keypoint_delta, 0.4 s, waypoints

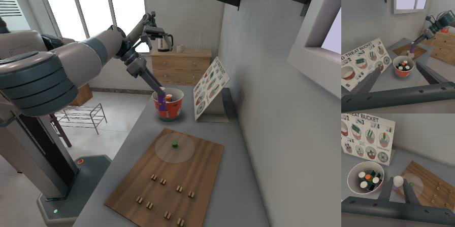R -54 291 609, 58 81 4, 7 0 -100, 34. L -65 192 995, 33 52 -79, -86 -18 -48, 128. Base. Camera 544, -2 57 82, 100 3 0

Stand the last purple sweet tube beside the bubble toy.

R564491668506500475495500494 L500500500 B500500500
